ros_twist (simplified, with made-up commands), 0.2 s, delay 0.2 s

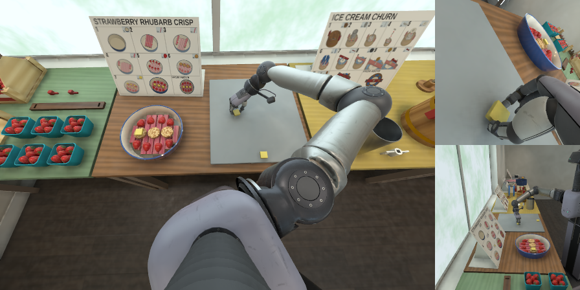R 422 -278 31, 0 0 -100, 13 99 0, 13, tips 13 21 105, 13 56 105, 6 36 57, -8 34 51. Base. Head -26 67. Camera 103 -28 581, 35 -17 -92, -44 -90 0

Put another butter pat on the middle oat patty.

twist: {linear: {x: 0.028, y: 0.184, z: 0.073}, angular: {x: 0.00, y: 0.00, z: -0.16}}
gripper: {position: 0.000}
thumb: {thumb_x: 0.000, thumb_y: 0.000, thumb_z: 0.000}
index: {index_x: 0.000, index_y: 0.000, index_z: 0.000}
middle: {middle_x: 0.000, middle_y: 0.000, middle_z: 0.000}
ring: {ring_x: 0.000, ring_y: 0.000, ring_z: -0.008}
cmd_vel: {linear: {x: 0.000, y: 0.000}, angular: {z: 0.00}}
head: {pan: 0.00, tilt: 0.00}
